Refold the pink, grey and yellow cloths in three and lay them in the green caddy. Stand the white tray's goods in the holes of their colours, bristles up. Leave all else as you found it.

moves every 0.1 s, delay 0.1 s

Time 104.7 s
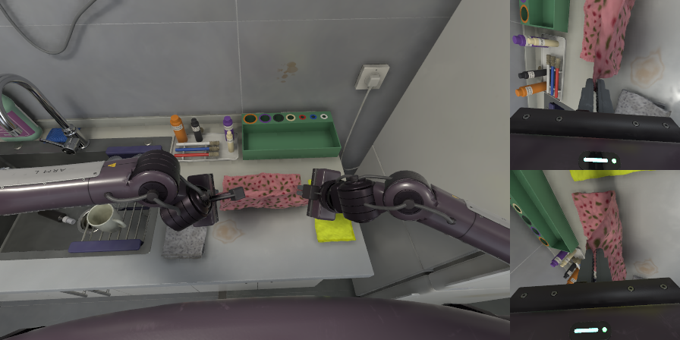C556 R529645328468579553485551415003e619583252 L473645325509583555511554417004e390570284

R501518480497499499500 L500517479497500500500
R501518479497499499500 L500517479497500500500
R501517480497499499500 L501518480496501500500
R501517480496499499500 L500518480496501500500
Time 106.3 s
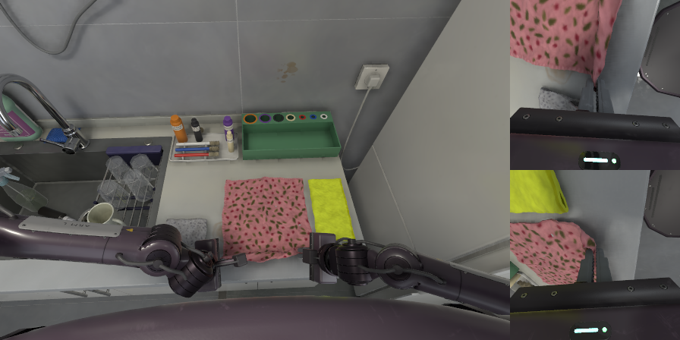C556 R531675296469589533493533406003e620585243 L474675294512593535509534407004e391580280

R500501497
hold
hold
R500495501498499499500 L500496501499500500500
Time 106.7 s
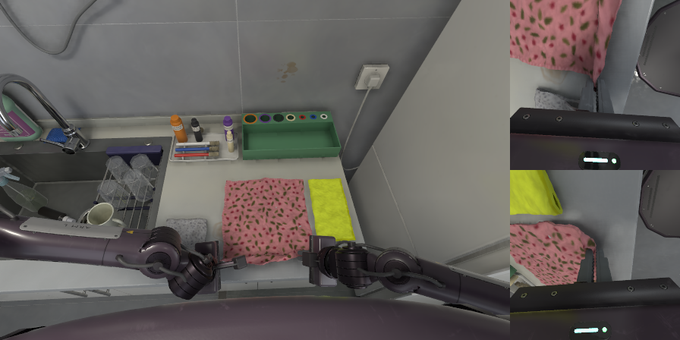C556 R531675296469589533494532406003e620585243 L474675293512593535509534406004e391580280

R500491502497499499500 L500492503497500500500
R500489504496499498500 L500489504496500500500
R500487505495498497500 L500487506495500500500
R500488507493498497500 L500488509493500500500
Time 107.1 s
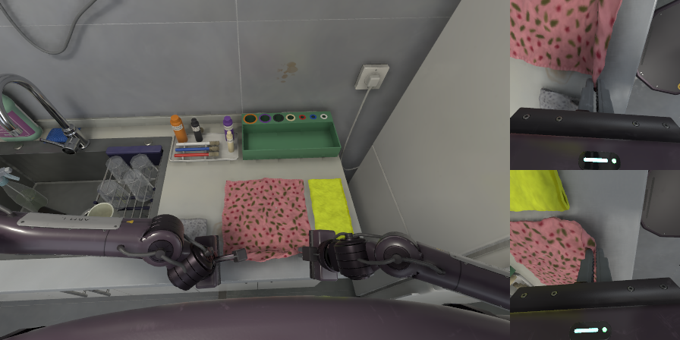C556 R531670298471592526497526404003e619586246 L474670296512595528508527404004e391580280

R500490509492498497500 L500489511492501500500
R500493511491498498500 L499491512492501500500
R500494512491497498500 L499493514491501500500
R500495513491497497500 L499495515490501500500
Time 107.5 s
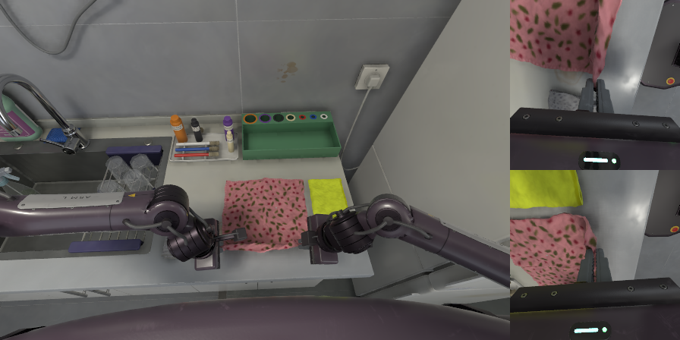C556 R531667304473595513501514401003e614591254 L474667302513598515507514401004e393577284

R500496514491498497500 L499495516491501499500
R500497514490498498500e484504531 L499496516491501499500
R500498514490497498500e485498534 L499497516491502500500
R500500514491497497500e485496532 L500499516491502500500
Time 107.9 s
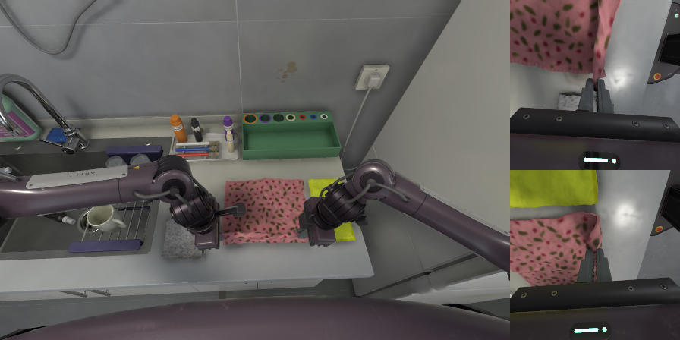C556 R531666309475597500504501400003e607593267 L474665308514599502505502400004e397575288

R499503514492498498500e484496529 L499502516491501499500
R499505514493498498500e484495528 L499505515492501499500
R500507513493498497500e483494527 L499508514492501500500
R500508512492498497500e482494526 L499509513492501500500
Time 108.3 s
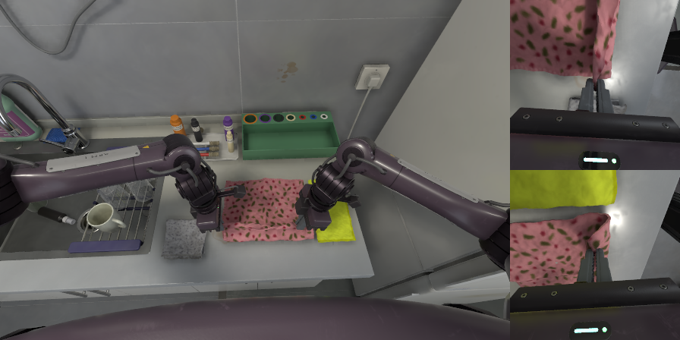C556 R531669316479597485508487401003e601591279 L474668316514598487503487401004e403575292

R500508512492498498500e481493525 L499509513493501500500
R500508510493499499500e483493522 L499510511493501500500
R500508507495499499500e485493518 L499510508494501500500
R500508505496499500500e487494514 L499509505496501500500
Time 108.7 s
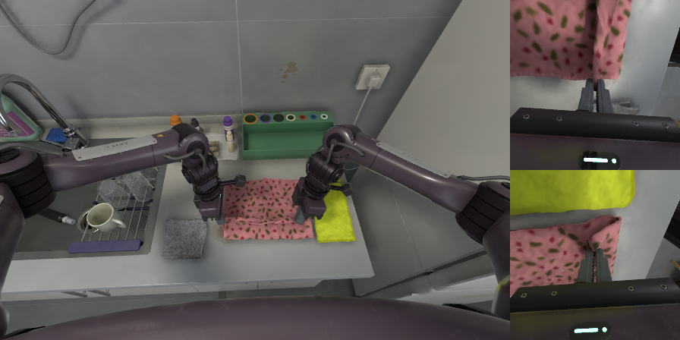C556 R531673320481595475509476403003e594588287 L474673321514596477502476403004e410577295

R500506503497499500500e489496511 L500506503497501500500
R501503501 L500503501
hold
hold
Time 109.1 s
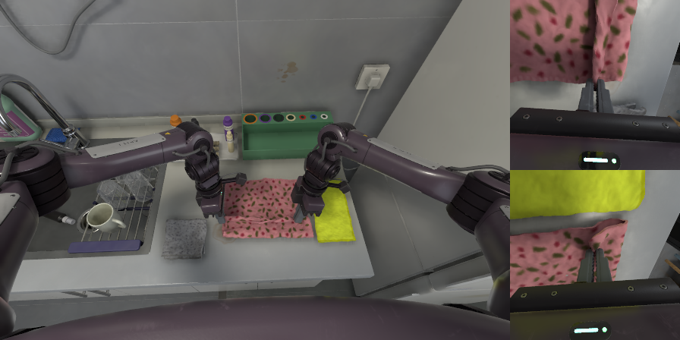C556 R531674322481594473510475404003e592587290 L474674322514596475501474403004e413577296

hold
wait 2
L499500499
L499500500
hold
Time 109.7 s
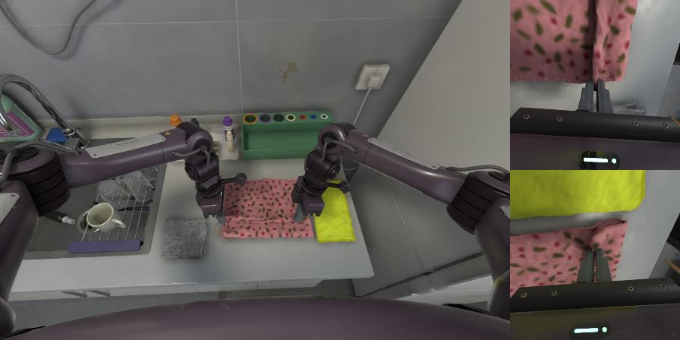C556 R531674322481594473510475404003e592587290 L474675322514596475501475403004e413577296

L499499499
hold
hold
R500499499500500500511 L499499499500500500510
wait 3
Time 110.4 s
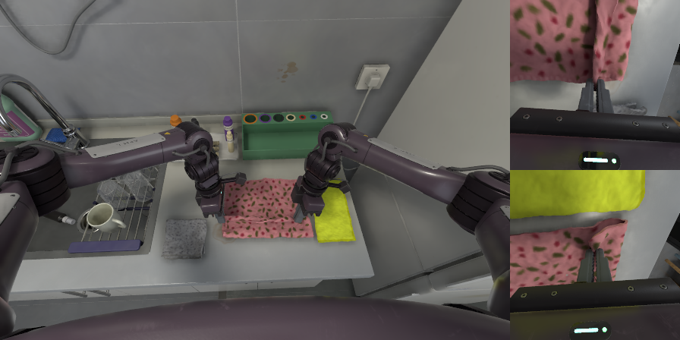C556 R531674322481594473510475404014e592587290 L474674322514596475501474403014e413577296

R499499499500500500514 L500500499500500500514
hold
L500499498
hold
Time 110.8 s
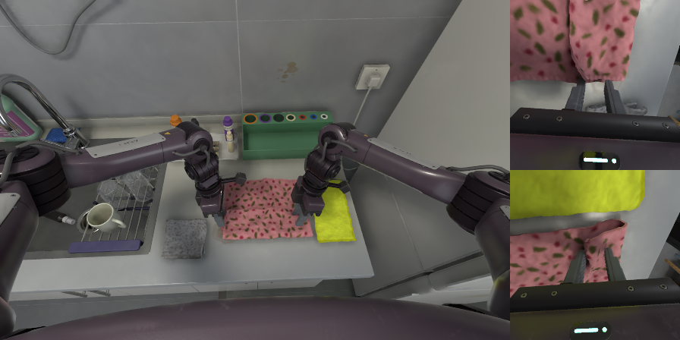C556 R531674322481594473510474404028e592587290 L474675322514596475501474403028e413577296

hold
hold
R500498502502500499500 L500498502502499499500
R500497506504501499503e500494504 L500497506505499499504
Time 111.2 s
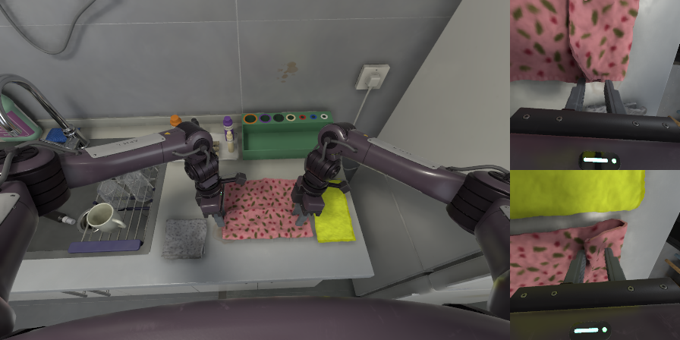C556 R531674322481595474510476404028e592587290 L474674323515596476502475403028e412577296

R500496509506501499500e503491504 L500496509507499500500
R500495512508502498507e504491503 L500494511508499500507
R501494514509502498500e504490504 L501493513508499500500
R502492515509501498511e503488505 L501493514508499500504
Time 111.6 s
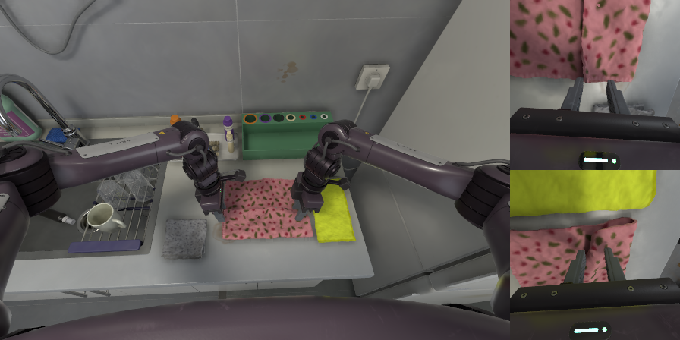C556 R531672328483597485507486401035e595582291 L474672328515598487503486401035e410576295

R502492515508501497500e500490505 L500493514508499499500
R502493515506501497503 L500492515507499499503
R502493513505501497500 L500493513505499499500
R503493511505501497500 L501494511504499499500
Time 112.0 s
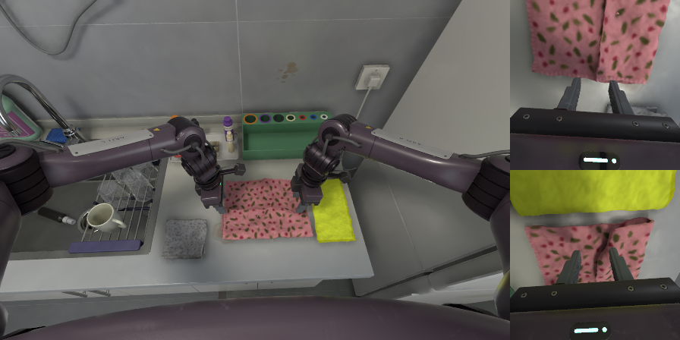C556 R532670335487599495505496400042e595579293 L475669334516599497504496400042e408574295

R503495509504500498500 L500495508503500499500
R503496507503500498500 L500496506503500499500
L500497503
L500498500501500500503
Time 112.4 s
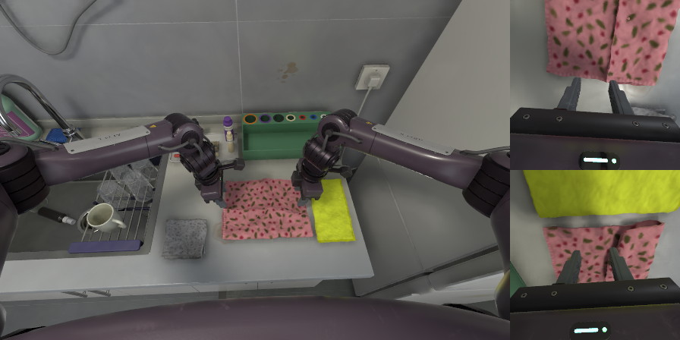C556 R533668338490600499505500400042e595578293 L475668338518598501505500400042e407573295

L500499499500500500500
hold
R500499499
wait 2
R500499498500503500500
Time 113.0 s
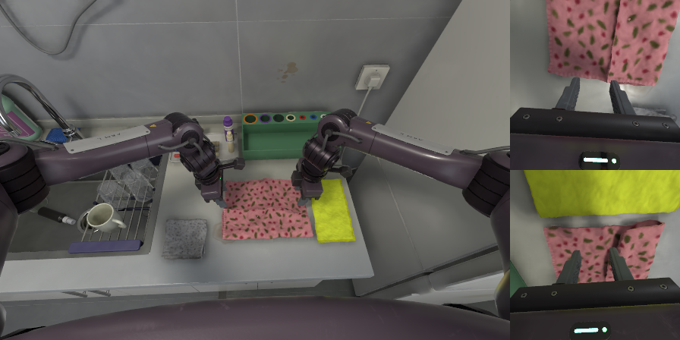C556 R533668338490600499505500400042e595578293 L475668338518598501505500400045e407573295

R501498496500507500500
R502497494499509500500
R501497494499511499500
R501498493499514499500
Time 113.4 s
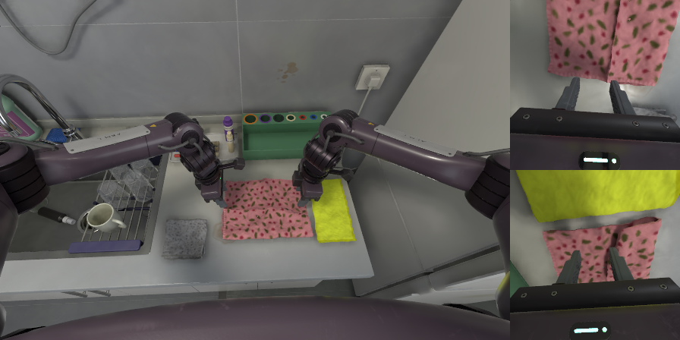C556 R534667336490600500494499400042e596579292 L475668338518598501505500400045e407573295

R501498492499515500500
R502497492499515499500
R502497493499515499500e502497501
R501498492499515499500e502496501
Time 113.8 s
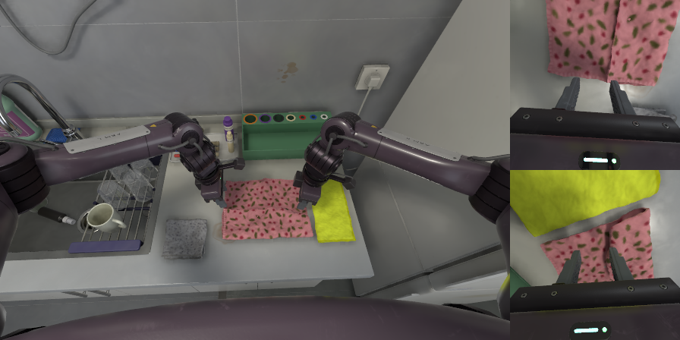C556 R535666333492600500468498405042e598579291 L475668338518598501505500400045e407573295

R501498492499515499500e501496501
R501499492499515499500e501494502
R502499492499515499500e501497501
R501499492499515500500e501501499
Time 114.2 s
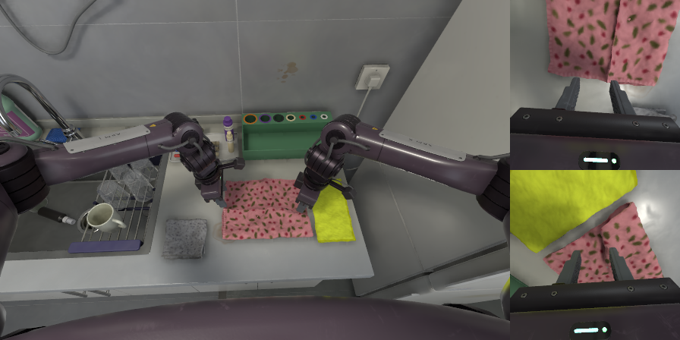C556 R535666330493600501447497415042e599577291 L475668338518598501505500400045e407573295

R501499492499516500500e500502499
R501499492499515499500e500498501
R501499492499515499500e500494503
R500499492499515499500
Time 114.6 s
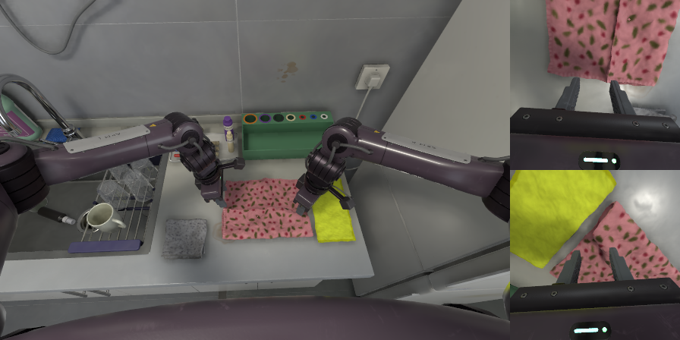C556 R536666327494600500430496428042e600576290 L475668338518598501505500400045e407573295

R500499492499515499500
R501500492500515498500e498499502
R501500491501515496500e496494506
R501501490501514496500e494493508
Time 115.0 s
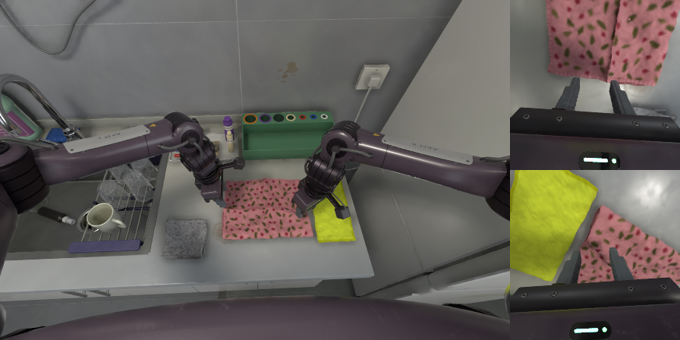C556 R536666324497600501415498447042e600575291 L475668338518598501505500400045e407573295

R501502490500514496500e494493508
R501502490500515496500e493495508
R501502490501515496500e492495508
R501503491501515496500e492498507
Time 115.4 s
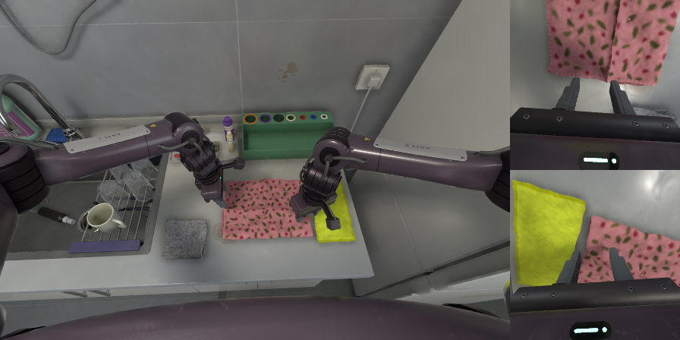C556 R537667320504600501406504468042e598572294 L475668338518598501505500400045e407573295

R500504492501515496500
R501505493501514496500e489502507
R501506495501513496500e490498508
R500510498500509498500e490501506
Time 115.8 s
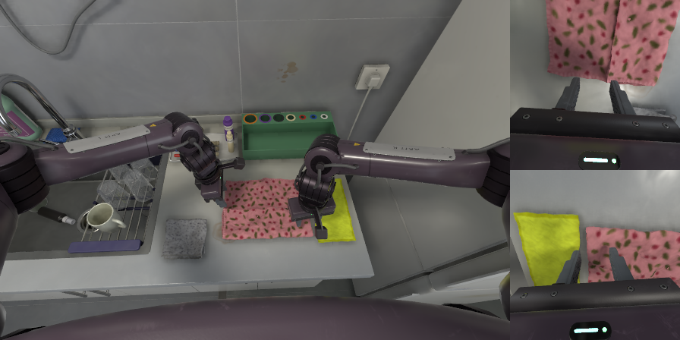C556 R537669317510599502401510489042e594572297 L475668338518598501505500400045e407573295

R500514499500504499500
R500515499
R501514499
R501508498500500500500
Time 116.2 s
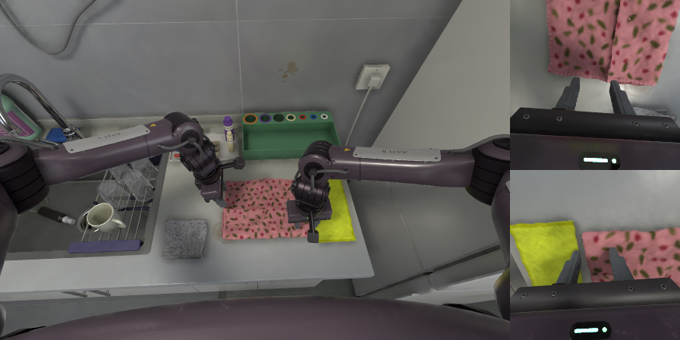C556 R537676317512599501401512496042e592575297 L475668338518598501505500400045e407573295

hold
hold
R497500499500500500497
R495500499
